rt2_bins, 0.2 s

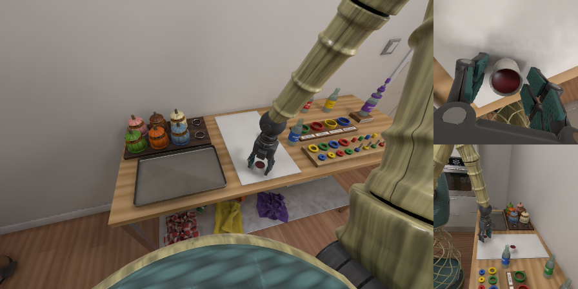R 496 -325 46, 0 1 -100, -74 -68 0, 62. Base. Head -16 45. Camera 128 -23 619, 67 -20 -71, -28 -96 0

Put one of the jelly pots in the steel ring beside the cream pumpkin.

0 128 128 128 128 128 128 165 128 128 128 128 128
